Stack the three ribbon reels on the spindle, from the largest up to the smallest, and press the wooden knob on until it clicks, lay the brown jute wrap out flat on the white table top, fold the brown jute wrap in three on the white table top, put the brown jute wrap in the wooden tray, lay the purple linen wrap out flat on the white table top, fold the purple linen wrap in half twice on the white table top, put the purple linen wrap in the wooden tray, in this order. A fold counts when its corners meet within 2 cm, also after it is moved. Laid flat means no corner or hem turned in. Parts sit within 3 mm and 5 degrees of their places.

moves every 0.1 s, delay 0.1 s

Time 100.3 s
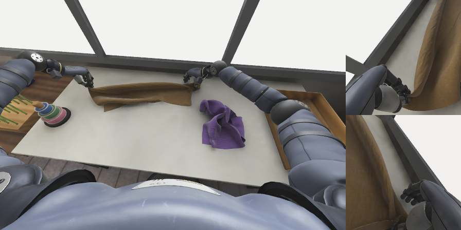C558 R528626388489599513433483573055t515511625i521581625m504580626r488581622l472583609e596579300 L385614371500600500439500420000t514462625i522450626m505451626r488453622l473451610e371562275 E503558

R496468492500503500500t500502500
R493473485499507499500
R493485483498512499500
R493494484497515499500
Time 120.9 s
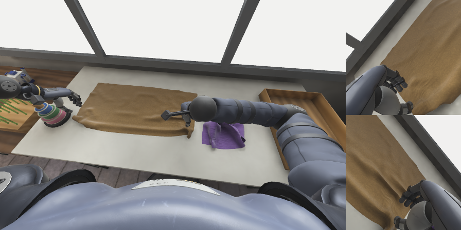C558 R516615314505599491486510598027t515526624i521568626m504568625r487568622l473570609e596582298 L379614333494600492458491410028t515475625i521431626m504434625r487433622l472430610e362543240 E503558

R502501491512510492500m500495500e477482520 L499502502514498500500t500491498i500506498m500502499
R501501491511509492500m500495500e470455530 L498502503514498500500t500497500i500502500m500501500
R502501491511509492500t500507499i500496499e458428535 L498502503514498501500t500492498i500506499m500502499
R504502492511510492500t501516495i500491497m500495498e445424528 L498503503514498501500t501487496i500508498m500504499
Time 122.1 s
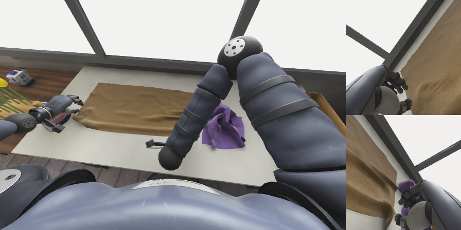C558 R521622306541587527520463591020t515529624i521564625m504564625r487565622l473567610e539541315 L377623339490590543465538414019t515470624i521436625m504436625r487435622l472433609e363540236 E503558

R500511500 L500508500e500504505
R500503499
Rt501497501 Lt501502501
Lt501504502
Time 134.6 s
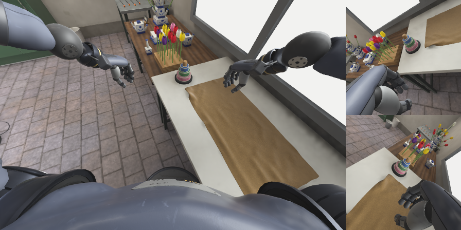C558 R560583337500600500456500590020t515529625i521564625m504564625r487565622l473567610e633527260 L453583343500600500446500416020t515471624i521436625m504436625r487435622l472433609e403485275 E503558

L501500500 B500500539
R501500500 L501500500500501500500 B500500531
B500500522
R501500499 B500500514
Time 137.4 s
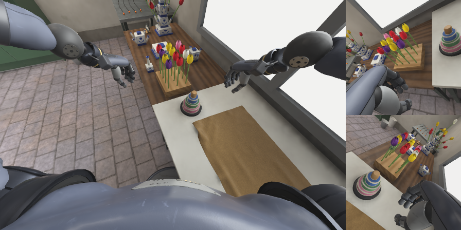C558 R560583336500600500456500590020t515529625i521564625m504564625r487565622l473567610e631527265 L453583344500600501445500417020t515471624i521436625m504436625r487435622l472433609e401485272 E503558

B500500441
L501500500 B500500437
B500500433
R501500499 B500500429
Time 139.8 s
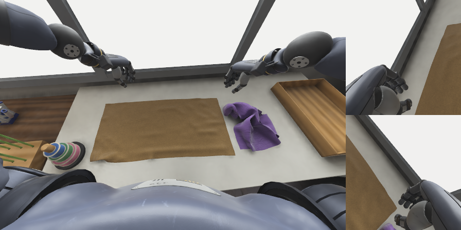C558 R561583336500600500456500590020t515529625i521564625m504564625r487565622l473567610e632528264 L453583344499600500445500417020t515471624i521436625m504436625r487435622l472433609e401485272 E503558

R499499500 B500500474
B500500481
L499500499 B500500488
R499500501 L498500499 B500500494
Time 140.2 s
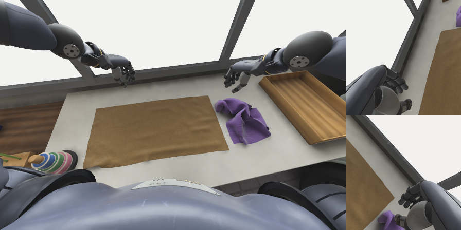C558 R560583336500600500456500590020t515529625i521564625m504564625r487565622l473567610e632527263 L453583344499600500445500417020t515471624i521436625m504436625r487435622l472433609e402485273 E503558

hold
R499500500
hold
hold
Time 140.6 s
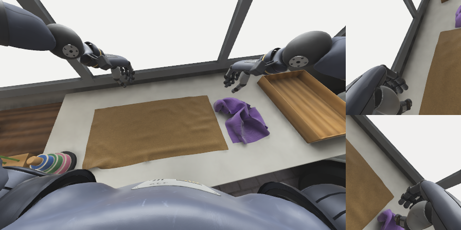C558 R560583337500600500456500590020t515529625i521564625m504564625r487565622l473567610e632527262 L453583343499600500445500417020t515471624i521436625m504436625r487435622l472433609e402485274 E503558

hold
L499499500
L494498501501499500500
L488495502502498501500
L481493503502497501500
L475491504502496501500
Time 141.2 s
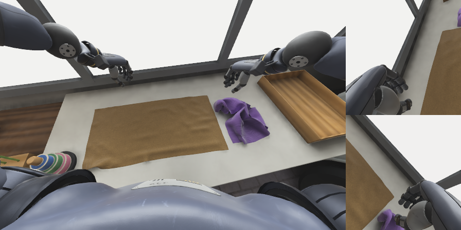C558 R560583336500600500456500590020t515529625i521564625m504564625r487565622l473567610e632527262 L450582344499600502446501416020t515471624i521436625m504436625r487435622l472433609e401485272 E503558

L468489503503495501500e485503480
L463488502504494501500
L460489499503494501500
L458491497503494501500
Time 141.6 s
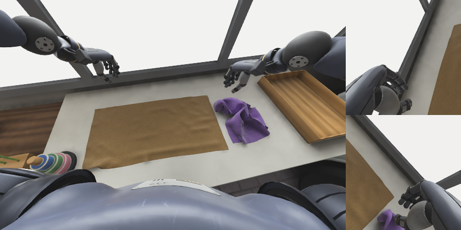C558 R560583336500600500456500590020t515529625i521564625m504564625r487565622l473567610e632527262 L437577345498600506453504412020t515471624i521436625m504436625r487435622l472433609e393487263 E503558

L456494495503494500500
L457497492502494499500
L460502490500495499500
L464507489500497498500
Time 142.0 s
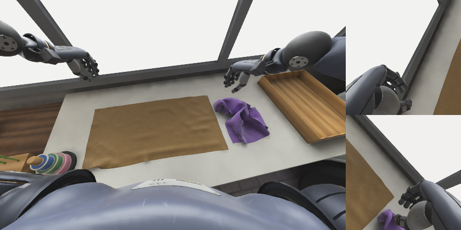C558 R560583337500600500456500590020t515529625i521564625m504564625r487565622l473567610e632527262 L418575343498599510461508408020t515471624i521436625m504436625r487435622l472433609e381496250 E503558

L471513488499499496500e477535477
L479518488498501496500e478539482
L487522490498503496500e480541487
L497525492498506495500e482545493
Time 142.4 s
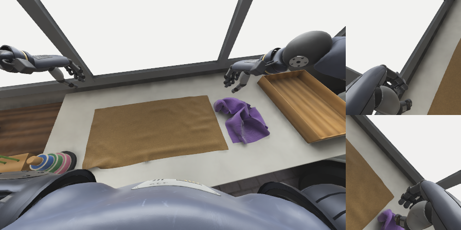C558 R560583337500600500456500590020t515529625i521564625m504564625r487565622l473567610e632527263 L405580338503600509463509407020t515471624i521436625m504436625r487435622l472433609e371511240 E503558

L506526494498509495500e485547501
L515526497497512495500e487546506
L523525500498514496500e491543514
L529523502498516497500e494541520
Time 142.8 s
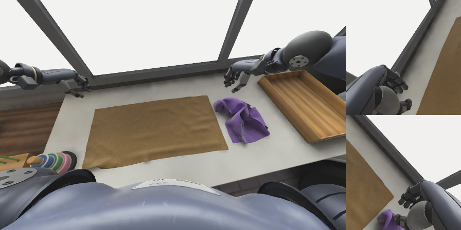C558 R560583337500600500456500590020t515529625i521564625m504564625r487565622l473567610e632527263 L407591335512599505452510413020t515471624i521436625m504436625r487435622l472433609e364532239 E503558

L533520502499518498500e497535525
L536516503500519499500
L537513503500520501500
Re500501500 L537510503501520502500e506520533
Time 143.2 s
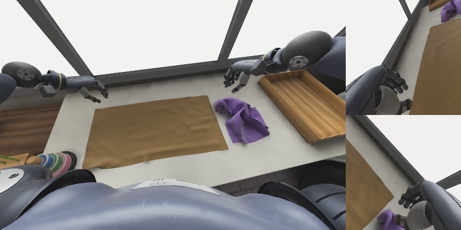C558 R560583337500600500456500590020t515529625i521564625m504564625r487565622l473567610e632527262 L422600336516599500431511429020t515471624i521436625m504436625r487435622l472433609e363547249 E503558

L535507503501520503500e507513533
L533504502502520504500e508506533
L529503501502518504500e509503530
L524501501502516504500e509503526
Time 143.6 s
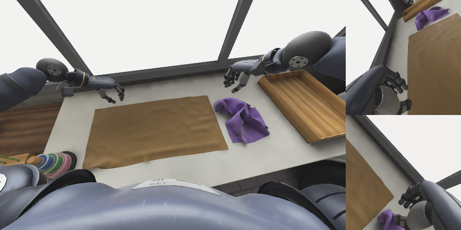C558 R560583337500600500456500590020t515529625i521564625m504564625r487565622l473567610e632528263 L437604337510599497412508453020t515471624i521436625m504436625r487435622l472433609e366554264 E503558

L521501501502515504500e509501524
L517500500502513504500e508498520
L513499500502510504500e506496515
L509499500501508503500e506496513
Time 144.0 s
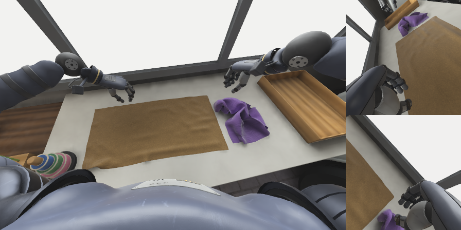C558 R560583336500600500456500590020t515529625i521564625m504564625r487565622l473567610e632528262 L446605337503600498403503475020t515471624i521436625m504436625r487435622l472433609e370554275 E503558

L506499500501506503500e504497509
L504500500e503497506
L502500500500501500500e501499502
hold
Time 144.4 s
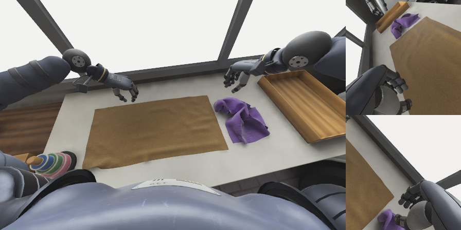C558 R560583336500600500456500590020t515529625i521564625m504564625r487565622l473567610e632528262 L449604338499600500401499483020t515471624i521436625m504436625r487435622l472433609e372552279 E503558

L500500500500500500500
hold
Rt500498500i500503500m500503501r500502500l500502500 Lt500502500i500497500m500498500r500497500l500498500
R492503496500497500500t500489500i500511500m500511501r500511500l500511500 L500501500t500511500i500489500m500489500r500489500l500489500
R481506490500494500500t500484500i500517500m500517500r500512500l500516500 L500502500t500517500i500483500m500484500r500485500l500486500
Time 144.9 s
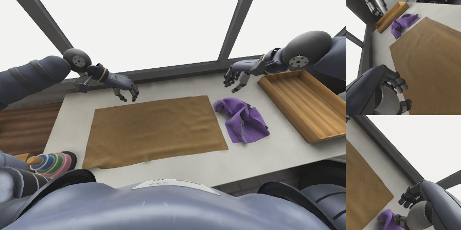C558 R560583336500600500455500589023t515528625i521566625m504566625r487566622l473568610e632527263 L449604338499600500401499484022t515472624i521435625m504435625r487434622l472432609e372552279 E503558

R470509485500490500500r500512500 L499504500m500486500l501488500
R461512481500487500500r500508500l500507499e490493519 L499504500r500492500
R457514478500485500500i500502500m500502500e486491523 L499504500l500496500
R456514477500484500500 L500504500
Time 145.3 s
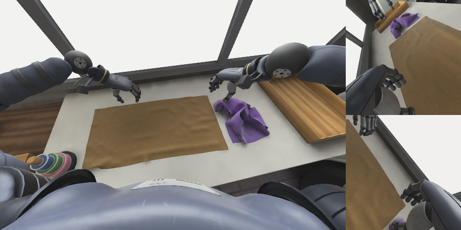C558 R546588329500600500441500581053t515513625i521581625m504581625r487580622l473583609e629526268 L449606338499600500401499484053t515487624i521419625m504419626r487419622l473418609e372553279 E503558

R456514477500485500500 L500505500
R456513478500485500500 L500505500
R456514478500485501500e474496533 L500506500
R456514478500485501500 L500506500
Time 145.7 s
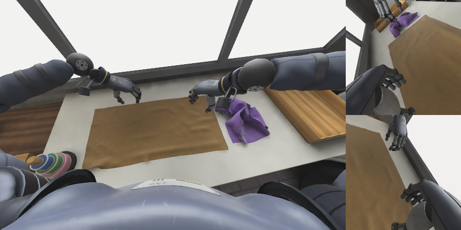C558 R526594319501600500424501565054t515513625i521581625m504581625r487582622l472584609e621523281 L449608338499600500401499484054t515488624i521419625m504419626r487418622l472416609e372553279 E503558

R456514477499485500500 L500506500
R456514477499485500500 L500506499
R456514478500485501500 L500505499
R456514478500485501500e458506529 L500505500
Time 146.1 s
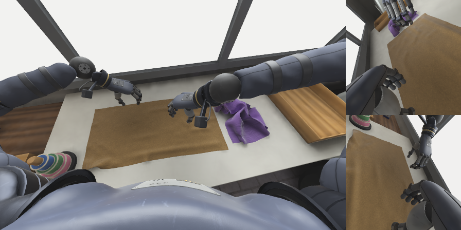C558 R506601309501600499411501545054t515513625i521581625m504581625r487582622l472584609e606524297 L449611338499600500401499484054t515488624i521419625m504419626r487418622l472416609e372554279 E503558

R456513478500484500500 L500505500
R456513478500484500500 L500505500
R456514477500485501500 L500505500
R456514478500485501500 L501504500
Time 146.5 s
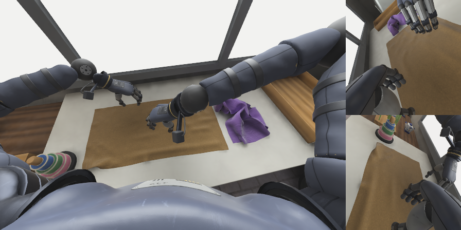C558 R487606299501600499403501522054t515513625i521581625m504581625r487582622l472584609e586527309 L449613338499600500401499484054t515488624i521419625m504419626r487418622l472416609e372555279 E503558

R457514478500485500500e449508513 L501503500
R457513478500485500500e449507509 L500503500
R460512480500487501500 L499503499
R465511482500488501500e465521504 L500503499
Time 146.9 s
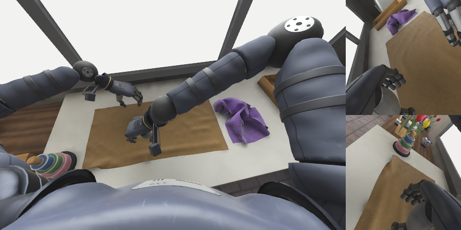C558 R467613290502600500400502499054t515513625i521581625m504581625r487582622l472584609e563531315 L449615338499600500401499484054t515488624i521419625m504419626r487418622l472416609e372556280 E503558

R475508487500491500500e477526503 L501503500
R484505492500494501500e488525502
R492502496e496516501 L500501500
Re499507500
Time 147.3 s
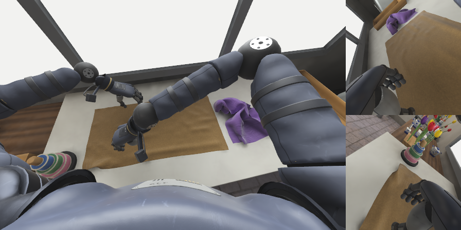C558 R457616284501600500401501487054t515513625i521581625m504581625r487582622l472584609e552541316 L449616338499600500401499484054t515488624i521419625m504419626r487418622l472416609e372556280 E503558

hold
hold
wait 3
R501500500
hold
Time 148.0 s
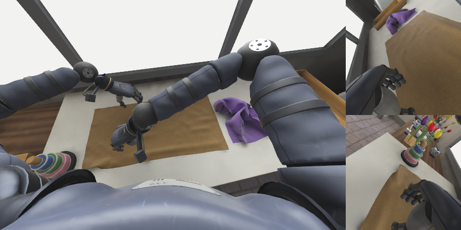C558 R457615284501600500401501488054t515513625i521581625m504581625r487582622l472584609e551542316 L449615338499600500401499484054t515488624i521419625m504419626r487418622l472416609e372556279 E503558

hold
hold
R500511500e501516501 L500511500
R500522500501500499500e502532501 L501522500e500500501
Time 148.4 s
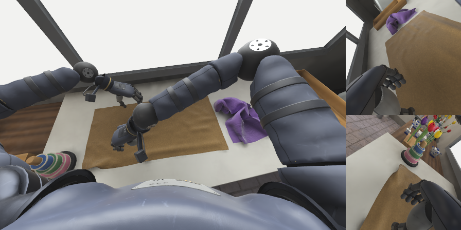C558 R457616285500600500401500488054t515513625i521581625m504581625r487582622l472584609e552542316 L449616338499600500401499484054t515488624i521419625m504419626r487418622l472416609e372556279 E503558

R500525500e503537499 L501525500e502507503
R500522500e504534498 L501521501
R500518499e506531497 L500517500501500500500
R500514499e505528496 L500514500
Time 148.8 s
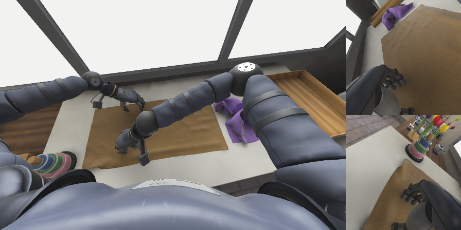C558 R457627284501600500401502488054t515513625i521581625m504581625r487582622l472584609e553557316 L449626338499600500401499484054t515488624i521419625m504419626r487418622l472416609e373559281 E503558

R500508500e503517497 L500509499
Re501506499
hold
Lm500498501
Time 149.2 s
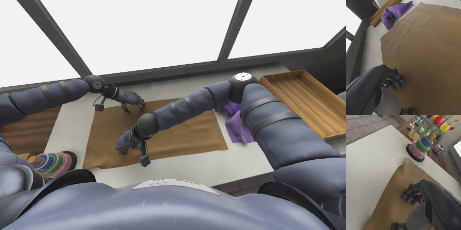C558 R457628285500600501401500488053t515513625i521580625m504580625r487582622l472584609e554564315 L449629338500600501401500483053t515488624i521420625m504420625r487418622l472416609e373560281 E503558

Rt500505500i500496500m500497501r500496500l500495500 Lt500495500i501504501m500503501r500504500l500505500
R502505501i500495500m500496501r500495500l500494500 L501504500t500494500i500505500m500504500r500505500l500506500
R504505501t500506500m500495500r500495500l500494500 L502504500m500505500r500505500l500506500
R505505501t500505500i500495500m500495500r500495500l500494500 L501505500t500495500i500505500m500505500r500505500l500506500
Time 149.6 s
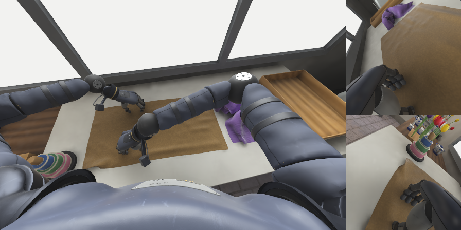C558 R457628285500600501401500488048t515515625i521578625m504578625r487578622l472579609e554564316 L450628338500600501401500484046t515484624i521422625m504423625r487422622l472421609e373560281 E503558

R504505501t500504500i500495500m500495500r500495500l500494500 L501504500i500505500m500505500r500506500l500506500
R504505502t500504500m500496500r500495500l500494500 L501504500t500496500m500505500r500506500l500506500
R504505502t500505500i500495500m500496500r500495500l500494500 L501504500t500496500i500505500m500505500r500506500l500505500
R505505501i500495500m500496500r500495500l500495500 L502504500t500495500m500505500r500506500l500505500
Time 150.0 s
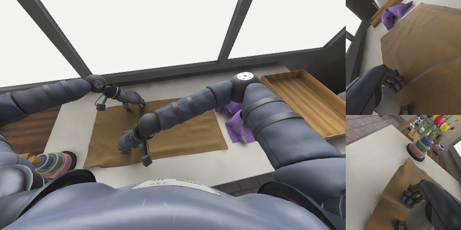C558 R458628285500600501401500488039t515520625i521574625m504573625r487572622l472572609e555564316 L451628339500600501401500484038t515481625i521426625m504428625r487429622l472428609e374560282 E503558

R505505501t500505500m500496500r500494500l500495500 L502504500t500495500i500504500m500505500r500506500l500505500
R504505502t500505500i500495500m500496500r500494500l500495500 L501504500t500495500i501504500m500505500r500506500l500505500
R504505502t500505500m500496500r500494500l500495500 L501504500t501494500i501504500m500505500r500506500l500505500
R505505501t500505500i500496500m500496500r500494500l500495500 L502504500i500504500m500505500r500506500l500505500
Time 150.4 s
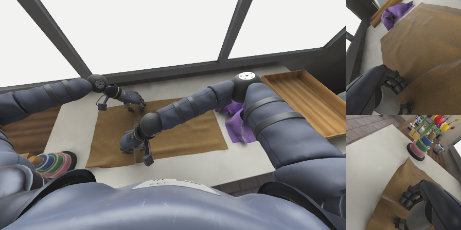C558 R459628285501600501401501488029t515524625i521569625m504568625r487565622l472565609e557564316 L452628339499600501401500484029t514476625i521431625m504434625r487436622l472434609e374560283 E503558

R505505501t500505500i500496500m500496500r500494500l500495500 L503504500t501494499i500504500m500505500r500506500l500505500
R504505501t500505500i500496500m500496500r500494500l500495500 L503504500t500493499i500504500m500505500r500506500l501505500
R504505502t500505500i500496500m500496500r500494500l500495500 L502504500m500505500r500506500l501505500
R504505502t500505500i500496500m500496500r500494500l500495500 L501504500t500496500i500503500m500504500r500506500l500505500
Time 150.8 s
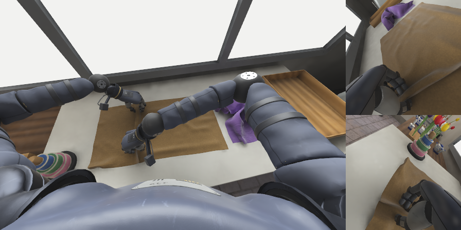C558 R461628285501600501401501488019t515530624i521564625m504563625r487558622l472559609e558564316 L453628339499600501401499484017t515470624i521437625m504440625r487444622l472441609e375560284 E503558

R504505501t500505500i500496500m500496500r500494500l500495500 L501504500t500496501i500502501m500504501r500506499l500505500
R504505501t500505500i500496500m500495500r500494500l500495500 L502504500t500496500i500502501m500504500r500506499l500505500
R504505502t500505500i500496500m500495500r500494499l500495500 L502504501t500494500i500503501m500505500r500505500l500505500
R504506502t500506500i500495500m500495500l500495500 L503505501t500491499i500505500m500506500l500505500
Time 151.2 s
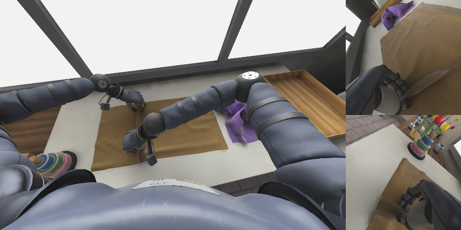C558 R462628285501600501401501488010t515535625i521561625m504558625r487550622l472553609e559564316 L454628339499600501401499484012t515469625i521440625m504445625r487451621l472447609e376561285 E503558

R505506502t500506500i500499500m500495500 Lt500496499i500505500
Rt500507499m500495500 L501505500i500506500m500506500
R503506501t500508499m500495500 Li500505500m500505500
Rt500506499m500494499 Li500506500
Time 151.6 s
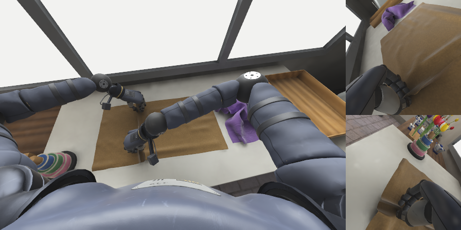C558 R463628285500600501401500488005t515538625i521562626m504553626r487547621l472549609e560564316 L455628339499600501401499484003t515467625i521446626m504451626r487453622l472451609e376561285 E503558

R503504501t500503499m500494499 L500503500i500506499
R512494503t501510497i500494499m500497499r500502500l500503500 L509493502
R523482504t502521492i500488496m501495497 L520481504t501485496i500506497m501504498
R530471504t503530486i500485494m501493495 L529470505t502476491i499510495m501506496
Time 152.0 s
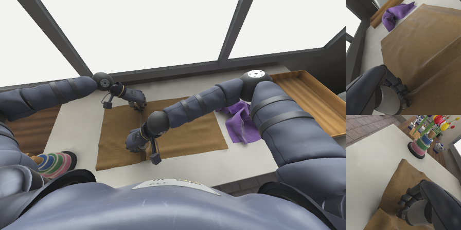C558 R467626286502600501401502488000t515541625i521559625m504551626r487548621l472550609e563562315 L459626339499600500401499484000t515467625i521451625m504453626r487453622l472451609e377560286 E503558

R533467503t503530486i499486494m501491495 L533466504t504469487i498514493m501509495
R528471502 L528471504
R520479502t503528486 L520479503
R510490502 L510489502i493512495
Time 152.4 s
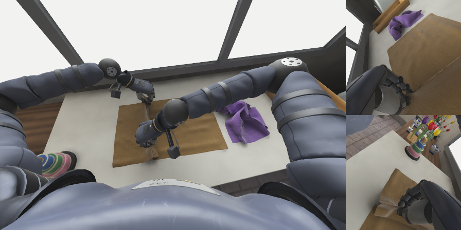C558 R479613287501600501401501488000t515544624i521558625m504554627r487549621l472552609e576552315 L470613341499600500401499484000t515465624i527452625m503451627r487453622l472451609e382558294 E503558

R503497500 Lt503470487
L500500500i494513494
Li499516492
Li500517492
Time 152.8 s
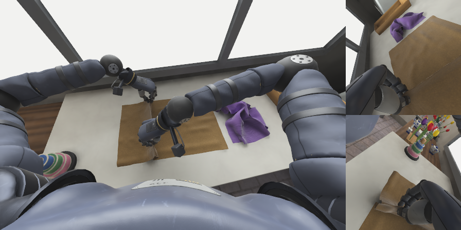C558 R481611287501600501401501488000t515544624i520558625m504554627r487549621l472552609e580550314 L473611342499600500401499484000t514463624i520449626m503452626r487453622l472451609e384557296 E503558

hold
hold
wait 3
R509490501 L509491502
R518480503499499500500 L518480503
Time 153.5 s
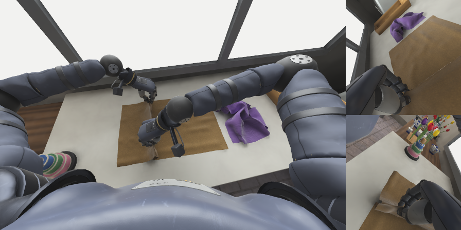C558 R481611287502600501401502488000t515544624i520558625m504554627r487549621l472552609e580550314 L473611342499600500401499484000t515463624i521449626m503451627r487453622l472451609e384557296 E503558

R526472503e529476489 L526471504e515486517
R530467503 L531467505
R531465503 L532465505
R531465503 L531465505
